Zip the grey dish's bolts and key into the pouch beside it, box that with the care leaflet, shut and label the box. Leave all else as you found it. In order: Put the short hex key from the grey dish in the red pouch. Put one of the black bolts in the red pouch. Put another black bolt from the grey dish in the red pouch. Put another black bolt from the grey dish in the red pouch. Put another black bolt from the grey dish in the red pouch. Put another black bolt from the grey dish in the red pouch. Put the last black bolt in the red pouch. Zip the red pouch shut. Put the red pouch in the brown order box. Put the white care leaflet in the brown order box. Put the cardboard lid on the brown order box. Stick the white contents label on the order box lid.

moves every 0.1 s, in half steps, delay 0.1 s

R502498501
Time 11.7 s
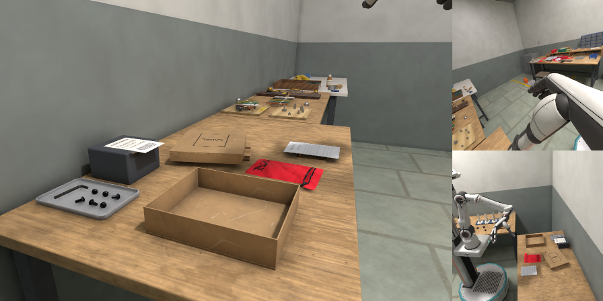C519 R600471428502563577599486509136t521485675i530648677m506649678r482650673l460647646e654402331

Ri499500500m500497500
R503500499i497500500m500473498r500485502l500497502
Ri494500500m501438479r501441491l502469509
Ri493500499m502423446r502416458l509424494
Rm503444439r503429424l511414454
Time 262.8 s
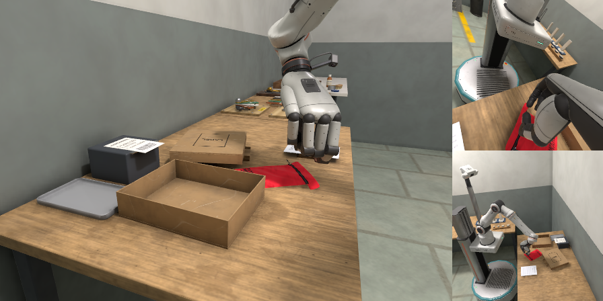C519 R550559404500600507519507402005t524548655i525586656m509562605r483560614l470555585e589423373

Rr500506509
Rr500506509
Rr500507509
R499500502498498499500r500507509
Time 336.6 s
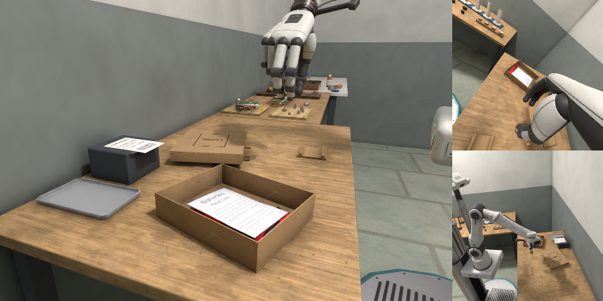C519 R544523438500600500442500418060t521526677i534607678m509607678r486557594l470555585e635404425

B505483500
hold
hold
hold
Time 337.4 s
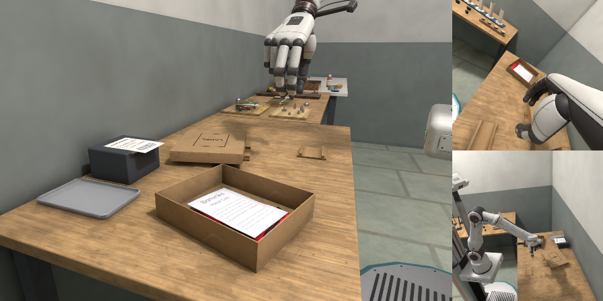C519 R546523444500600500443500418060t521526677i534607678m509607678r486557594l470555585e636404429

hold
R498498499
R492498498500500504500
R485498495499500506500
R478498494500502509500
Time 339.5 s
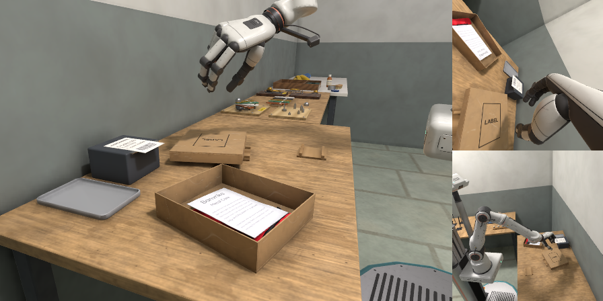C519 R496522448454584529429484432060t521526677i534607678m509607678r486557594l470555585e625408428

R485522522520518501500
R492526521520516496500
R499528515520514492500
R502528510519514487500
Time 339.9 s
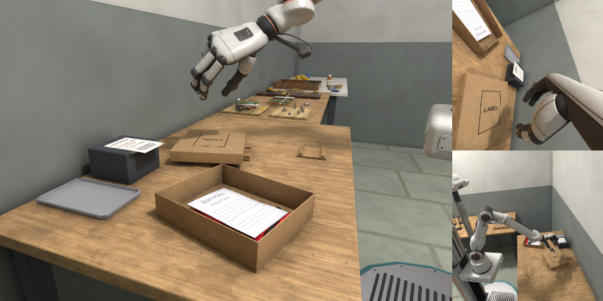C519 R494528453461580546420497440060t521526677i534607678m509607678r486557594l470555585e620410426

R502520501520510485500
R503512495521506484500
R499504488519502483500
R495496482518498482500
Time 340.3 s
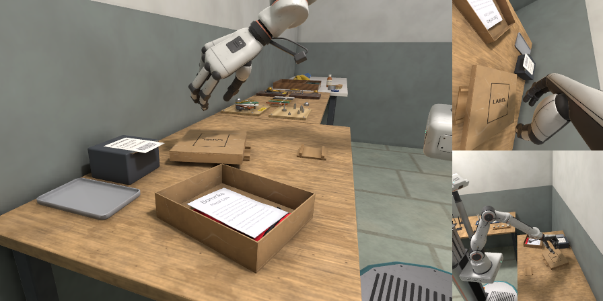C519 R494532453474576560418515445060t521526677i534607678m509607678r486557594l470555585e616411423

R498492477518496477500
R501492474517494475500
R502494477514492476500
R508498479510490474500
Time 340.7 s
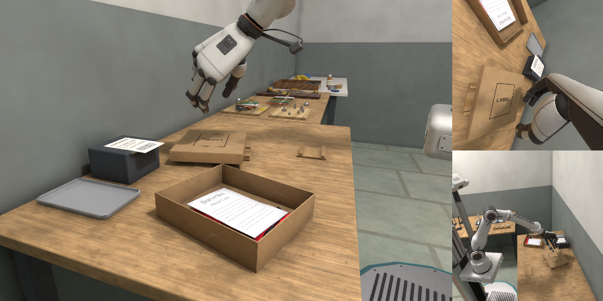C519 R494531448485572568425536444060t521526677i534607678m509607678r486557594l470555585e613413419

R514502480507490472500
R517504479504490473500
R520506476501488474500
R522508473500488473500
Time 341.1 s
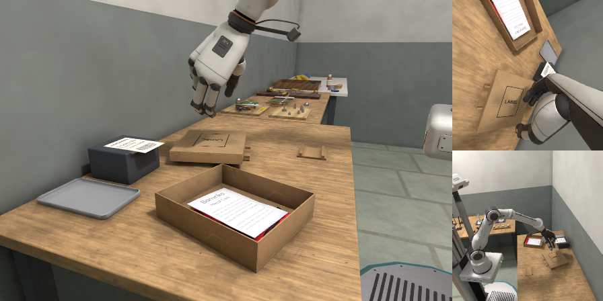C519 R498532443494572569440553440060t521526677i534607678m509607678r486557594l470555585e609416417

R523508471497488474500
R522508468494486475500
R521506466492486476500
R521506466489486477500
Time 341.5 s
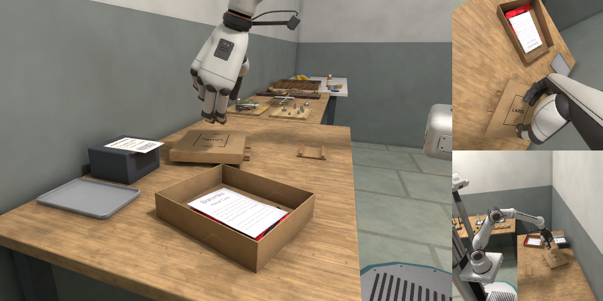C519 R503535435500575566458560432060t521526677i534607678m509607678r486557594l470555585e605419416

R519504465489486481500
R516502466488486483500
R516500468490488484500
R515500469489490486500
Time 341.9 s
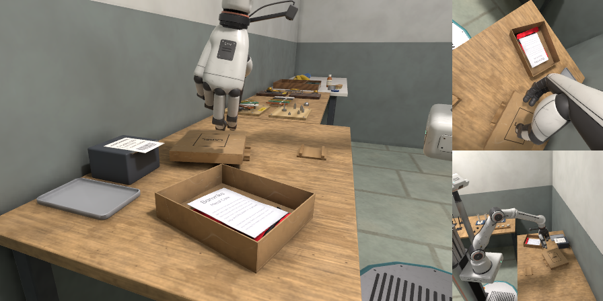C519 R506536427504580560474559423060t521526677i534607678m509607678r486557594l470555585e602421415

R513500468488490488500
R510498474489490490500
R509496477493492492500
R509496482495492493500
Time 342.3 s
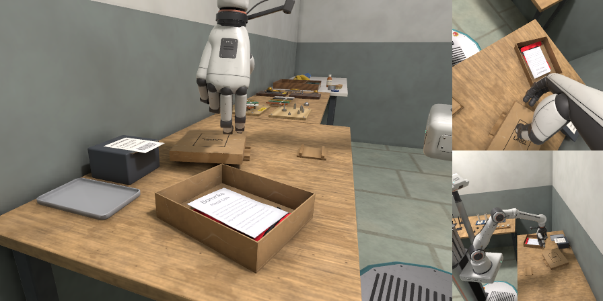C519 R508536420506584554485554417060t521526677i534607678m509607678r486557594l470555585e600423415

R507498486494494495500
R505498489495498497500
R504498495496498498500
hold
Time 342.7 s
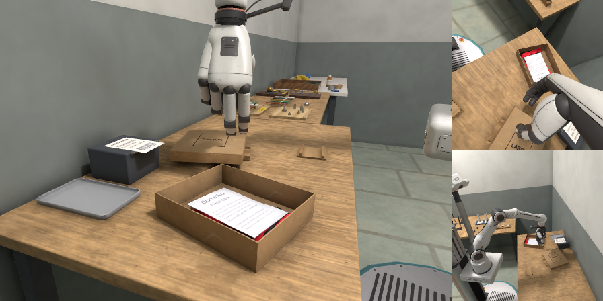C519 R509536417506586551490552415060t521526677i534607678m509607678r486557594l470555585e599423415

R502498501
hold
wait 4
R504496500
hold
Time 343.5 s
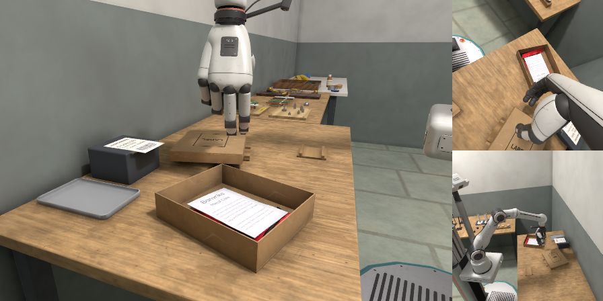C519 R509536417506586551490551415060t521526677i534607678m509607678r486557594l470555585e599423415

R504498502
hold
hold
R483502507
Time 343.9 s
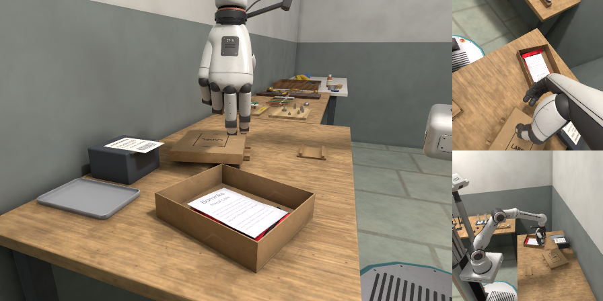C519 R509536417506586551490551415060t521526677i534607678m509607678r486557594l470555585e599423415

R460508514
R444514520
R436518522500502500500
R437524525
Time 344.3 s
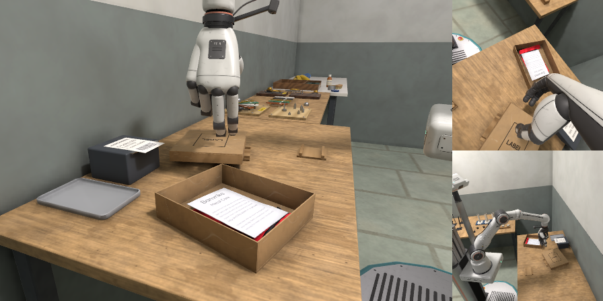C519 R499538420507586551490551415060t521526677i534607678m509607678r486557594l470555585e589433416

R447532523
R467538518
R489534510
R499520506
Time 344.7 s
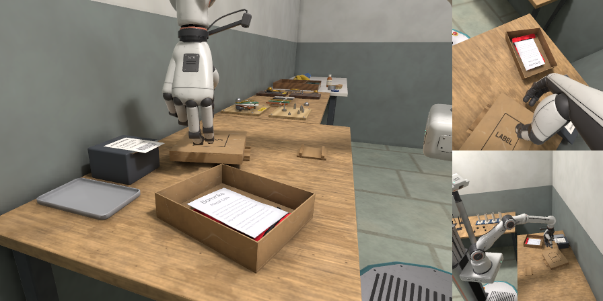C519 R489546425508586551490551415060t521526677i534607678m509607678r486557594l470555585e582444418

hold
hold
hold
R504520502
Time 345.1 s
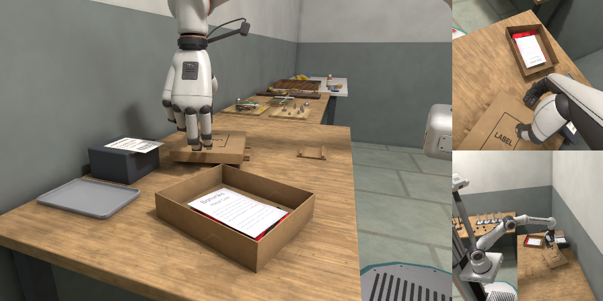C519 R489548425507586551489551415060t521526677i534607678m509607678r486557594l470555585e582444418

R505542504502498501500
R505550507
R504538506
R504528511
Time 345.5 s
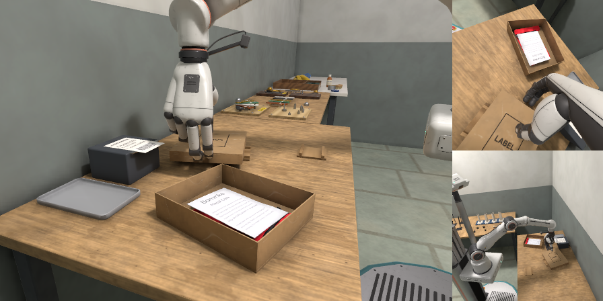C519 R489556426507585552490552415060t521526677i534607678m509607678r486557594l470555585e580447418

R504518515501500503500
R506506525502500501500
R506498534504500500500
R506494538
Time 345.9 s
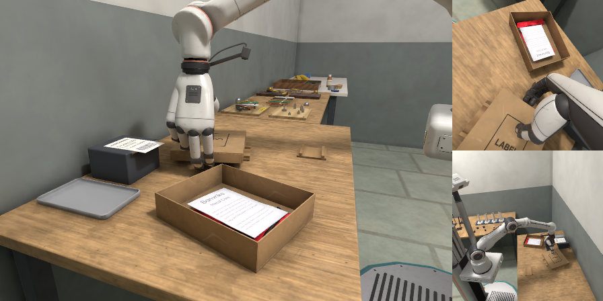C519 R490560431506585553490553416060t521526677i534607678m509607678r486557594l470555585e580448420

R506494538504500500500
R506496534506500501500
R506498525506500501500
R503498508507500499500
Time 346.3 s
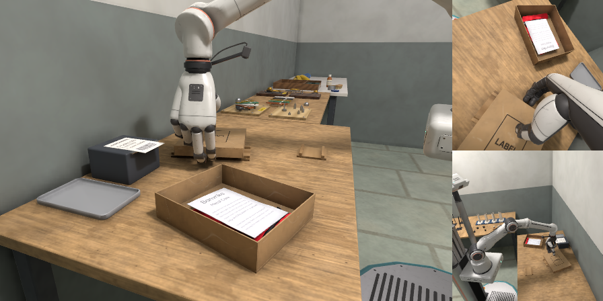C519 R491560439506583556490556418060t521526677i534607678m509607678r486557594l470555585e580447422

R502502496510500498500
R502502492
hold
hold
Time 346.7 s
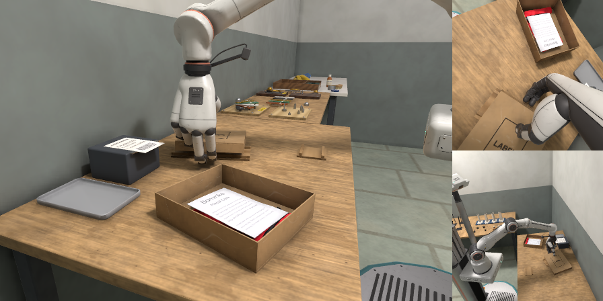C519 R491560439507580560490560421060t521526677i534607678m509607678r486557594l470555585e580448421

R502498501
R501498503
R502500510503498499500
R503500517
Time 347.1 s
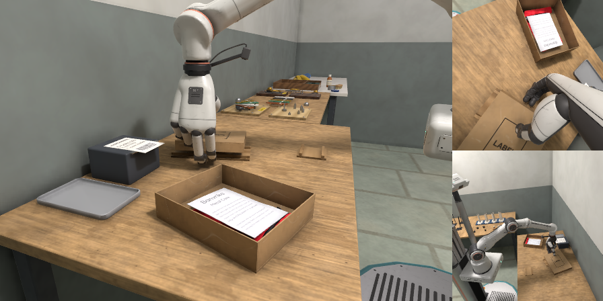C519 R491560439507580560490560421060t521526677i534607678m509607678r486557594l470555585e580449421

R505500518503498499500
R504498515
hold
hold
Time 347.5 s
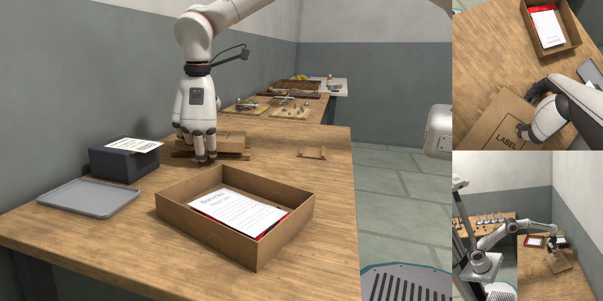C519 R491560443507579561492562422060t521526677i534607678m509608678r486557594l470555585e579449422

hold
R504492497506500501500t500506500i500494500m500494500
R503486495513500500500t500511500i500489500m500488500
R502482492518500500500t500512500i500488500m500501500
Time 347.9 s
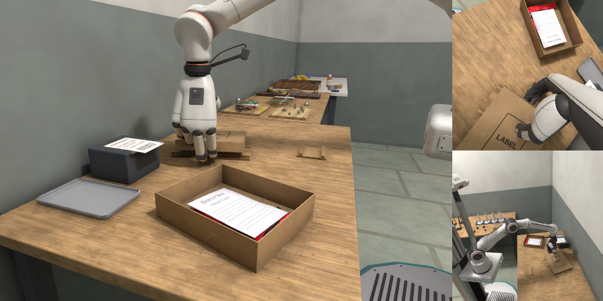C519 R491559442507577564492564424054t521529677i534604678m509604678r486557594l470555585e580448420

R502480492521500499500t500503499i500498499m500498499r500500499
R501478489526500497500t501514496i499493498m499491497r500500497l500500497
R500478487533500496500t502527492i498487496m499480495r500500496l501500496
R501476485537500498500t503537488i498481495m499479493r500500496
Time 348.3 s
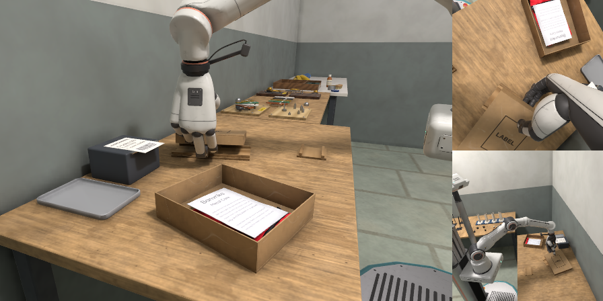C519 R491555441508564576493577436031t522542674i533594677m509595676r486557592l470556583e579450413

R502476486537500498500t503528490m500487495r500500496l501501496
R502478486538500496500t503523492i498482495m500490497r500500496
R502482487538500496500t502514496i498484496m500496501r500500496l501501496
R501480489538500496500t501509498i499490499m500501503r500501496l500501497
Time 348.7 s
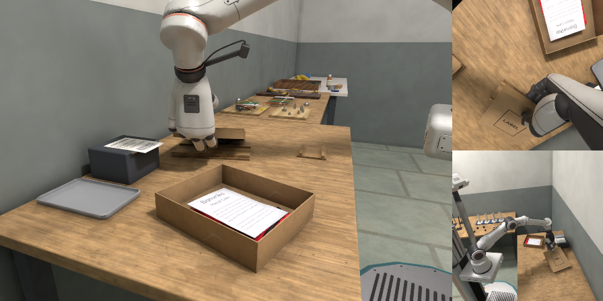C519 R491549439510540591495592460005t523557671i532586675m508579672r486557587l470557579e577456405

R502480492538500496500t500503500i500495500m500502502r500501496l500501497
R504482497538500496500t499499501i501498501m500502502r500501496l500501497
R504480502536500495500t499495502i501500501m500501502r499501496l500501497
R505478513533500496500t499494503m500502502l500501497
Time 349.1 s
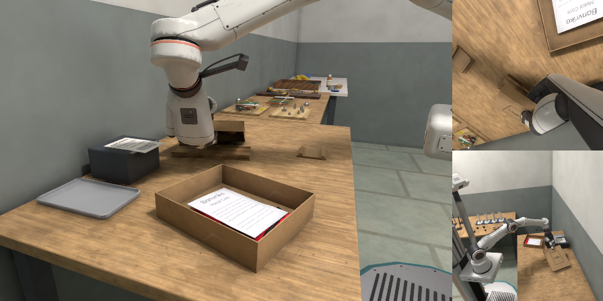C519 R490543439511513599498599487004t522557673i533582676m508582675r486558583l470558575e574466398

R506480525529500496500i500502501r499502498
R507486537514500498500t500491502i500508501m500509501r500502500l500500501
R509492542500500500500t500489502i500509502m500509502r500499512l501497511
R507496528t500489501i501508501m500508501
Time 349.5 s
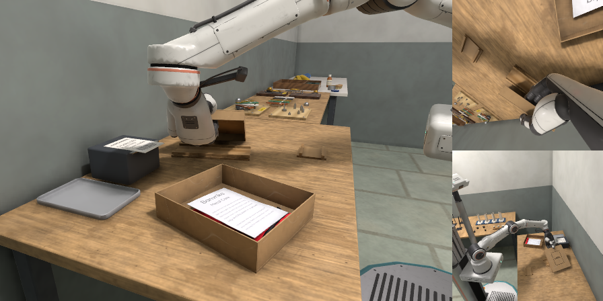C519 R491539445511499599500600501018t521548676i533587677m508587677r486559581l469559573e574467400

R505498509
Ri500502500r500500503
Rr500500502l500500501
hold
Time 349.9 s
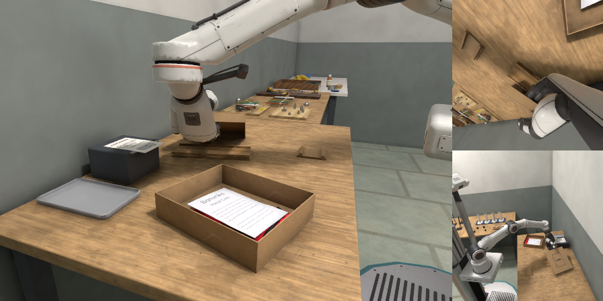C519 R491539447511500599500600500032t521540676i533593678m509593678r486557593l470556584e574466400

hold
R504496502
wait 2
R502498501t500501500i500499500
Rt500504500i500495500m500496500
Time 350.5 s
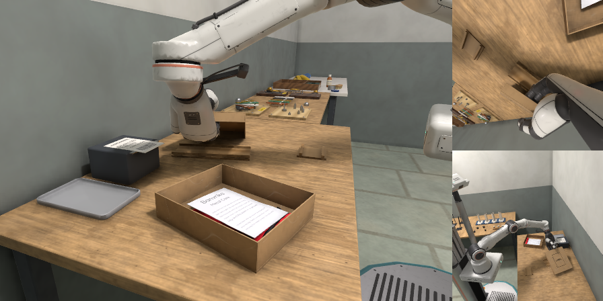C519 R492539447511500599500600500032t521540676i533593678m509593678r486557594l469556584e574466400

hold
Rt500504500i500494500m500496500
Rt500504500i500494500m500496500
Ri500494500m500496500
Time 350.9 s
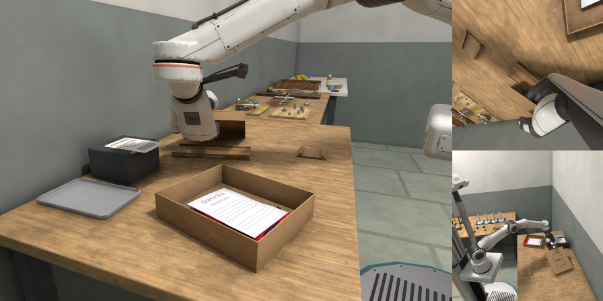C519 R491539447511500599500600500023t521544676i533588678m508589678r486557594l469556584e574466400

Rt500503500i500494499m500496500
Rt500504500i500494499m500496500
Ri500494500m500496500
Rt500504500m500496500
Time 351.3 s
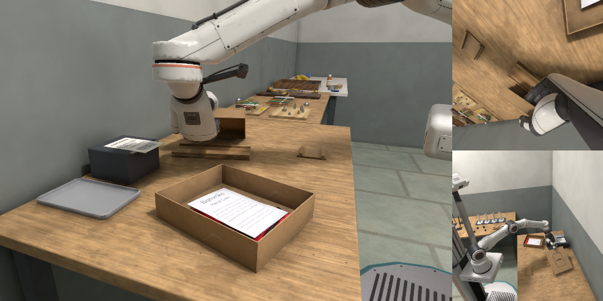C519 R491539447511500599500600500012t522548676i534580678m508583678r486557594l469556584e574466400

Rt500504500i500495500m500495500
Rt500499500i500500499m500495500
Ri500500499m500495500
Rm500495500
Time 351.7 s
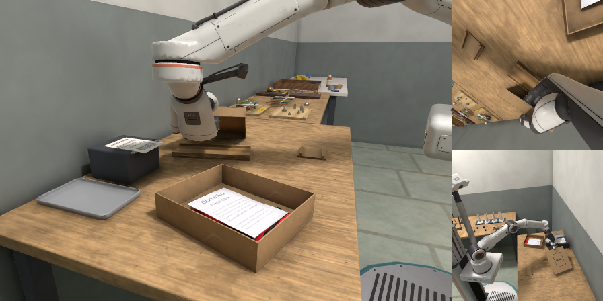C519 R491539447511500599500600500008t522549677i534578678m508578678r486557594l469556584e574466400

Rt500506499i499497500m500499499
Rt501513497i499494499m500498498r500500496l501500497
Rt501518495i498492498m500496497l501501496
Rt502516495m500494497r500500496
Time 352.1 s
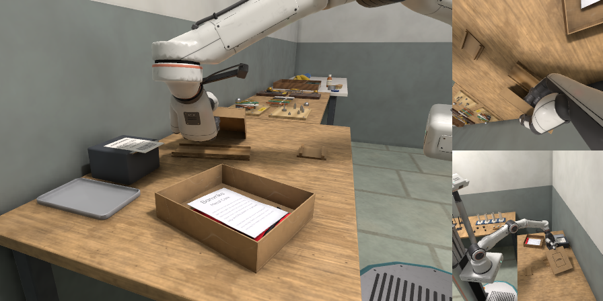C519 R491539447511500599500600500005t521551676i534577678m509577678r486557592l470556583e574466400

Ri498492497m500493497r500500496l501501496
Rt503514496r500500496
Rr500501496l501501497
Rr500501496l500501497
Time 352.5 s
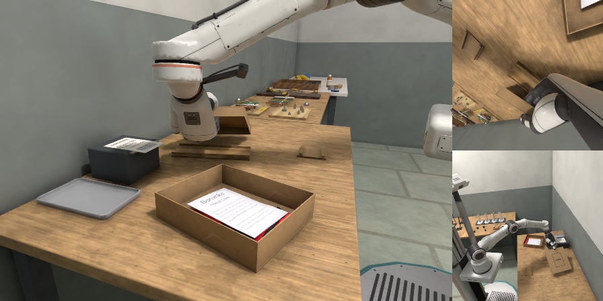C519 R491539447511500599500600500003t520552676i533576678m509577678r486557587l470557578e574466400

R504484495
R503466488t504514496r500501496l500501497
R504456478
R507456468500502500500r499501497l500501497
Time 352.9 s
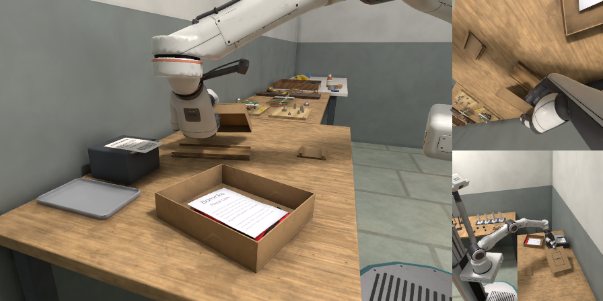C519 R491535445510500599500600500004t521552676i533576678m509577678r486559582l470558574e575463399

R509452453
R513448440500498500500r499502498
R520454430500494500500
R526464424500488500500
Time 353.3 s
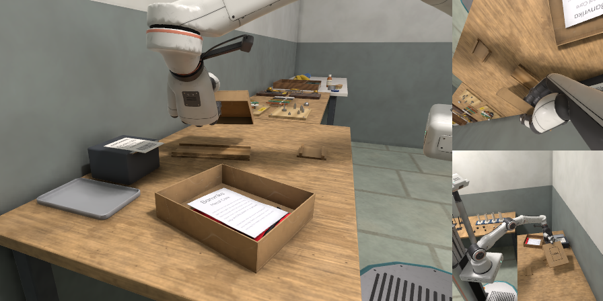C519 R493524434509500600500600500004t521552676i533576678m509577678r486560580l469559572e578457394

R529478421498480499500
R533488418498476499500
R537496418496472498500
R537500418496470498500
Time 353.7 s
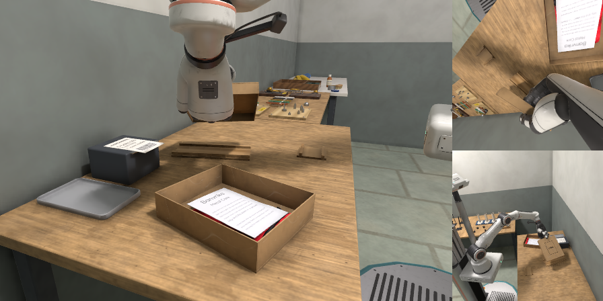C519 R498521416493501600501600499004t521552676i533576678m509577678r485560580l469559572e588444386

R536498420496470498500
R534500421496470498500
R534500421496470498500
R534500419496470498500
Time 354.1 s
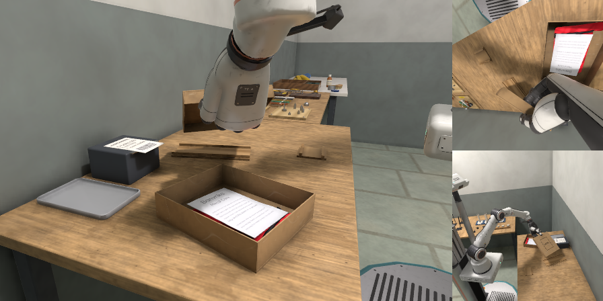C519 R504521397469504595502600497004t521552676i533576678m509577678r485560580l469559572e598435380

R534498421495470497500
R535498423495470497500
R535498423496470498500t505514496m499493496
R532500424496470498500
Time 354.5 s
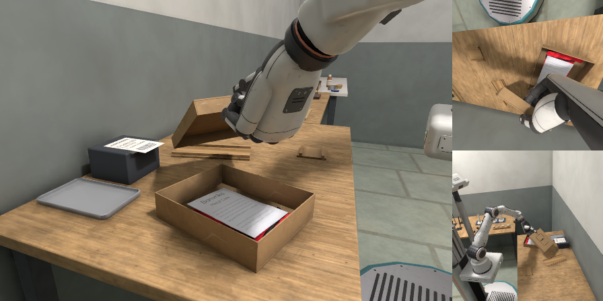C519 R510522379448507585505600495004t521552676i533576678m509577678r485560580l469559572e608428376

R532500424496470498500
R532500424496470500500
R527500435496474498500
R522500449496480498500
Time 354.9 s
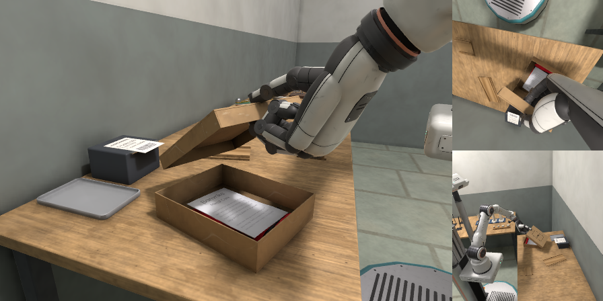C519 R515522361430509570507600494004t522552676i534577678m509576677r485560580l469559572e616424373

R514498471498488499500
R504498491
R499498502
hold
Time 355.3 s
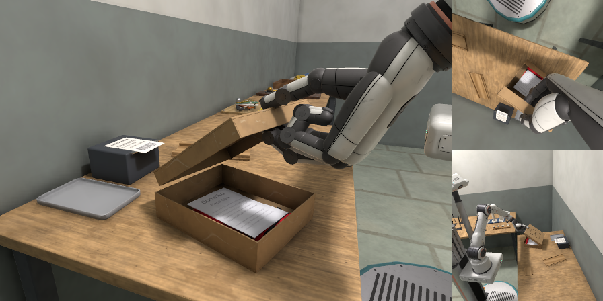C519 R517522354424510565508599494004t522552676i534577678m509576677r485560580l469559572e618423373

hold
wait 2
R499500502
hold
hold
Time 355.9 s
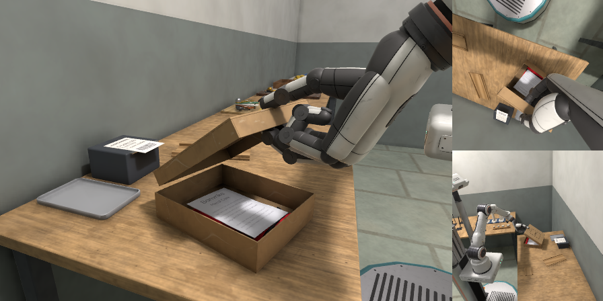C519 R517522355425510565508599493004t522552676i534577678m509576677r485560580l469559572e618423373

R501498503
hold
R498498504498500504500
R493500510497502512500
R490504515495506515500
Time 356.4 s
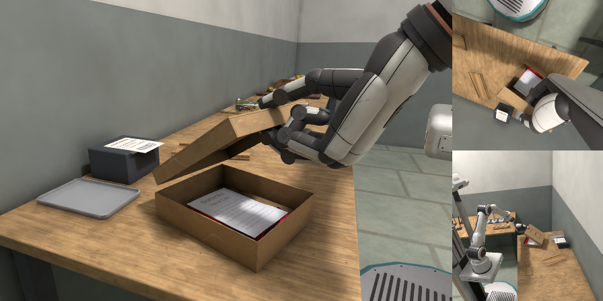C519 R516522355425508565504600492004t522552676i534577678m509576677r485560580l469559572e618423373

R494514513t503514496i498491497m499495498
R497520505498500504500
R499520502
R502516501500494500500
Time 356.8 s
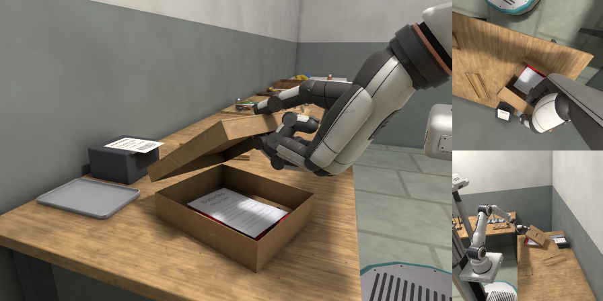C519 R515526357426506567499600490004t521551676i534577678m508576677r485560580l469559572e616425372

R502510501500490500500
R502504501502488501500
R503504499504488500500
R505510498505490498500
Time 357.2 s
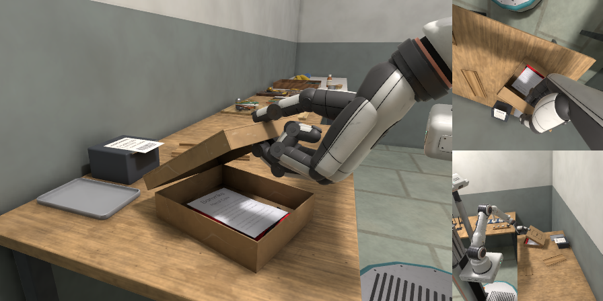C519 R515528356421505561500600492004t521551676i534576678m508576677r485560580l469559572e617424372

R508514497506494501500
R509520495510498503500
R512526493511500505500
R513530491509500509500
